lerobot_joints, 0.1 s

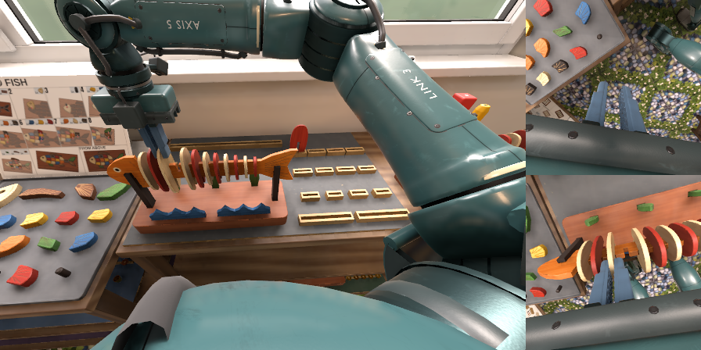R joints 111 6 -96 75 -69 92 -92, 468 30 934, -1 0 -100, -34 -94 0, 5. L joints 115 70 -83 117 113 -113 -15, 343 311 990, 1 1 -100, -92 -39 -1, 17. Torso joints 242. Base. Head -24 45. Camera 104 -33 1172, 65 -29 -71, -41 -91 0
{"right_j1.pos": 110.5, "right_j2.pos": 6.1, "right_j3.pos": -95.7, "right_j4.pos": 75.1, "right_j5.pos": -69.0, "right_j6.pos": 92.0, "right_j7.pos": -91.6, "right_grip.pos": 5, "left_j1.pos": 115.3, "left_j2.pos": 70.1, "left_j3.pos": -82.5, "left_j4.pos": 117.1, "left_j5.pos": 112.7, "left_j6.pos": -113.3, "left_j7.pos": -15.0, "left_grip.pos": 15, "t1.pos": 242.0, "forward.pos": 0.0, "left.pos": 0.0, "turn_left.pos": 0.0, "pan.pos": -24.0, "tilt.pos": 44.9}

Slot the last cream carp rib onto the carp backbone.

{"right_j1.pos": 109.9, "right_j2.pos": 6.1, "right_j3.pos": -96.1, "right_j4.pos": 75.3, "right_j5.pos": -69.5, "right_j6.pos": 91.5, "right_j7.pos": -91.6, "right_grip.pos": 5, "left_j1.pos": 115.2, "left_j2.pos": 70.0, "left_j3.pos": -82.6, "left_j4.pos": 116.9, "left_j5.pos": 112.6, "left_j6.pos": -113.3, "left_j7.pos": -15.1, "left_grip.pos": 15, "t1.pos": 241.9, "forward.pos": 0.0, "left.pos": 0.0, "turn_left.pos": 0.0, "pan.pos": -23.9, "tilt.pos": 44.9}
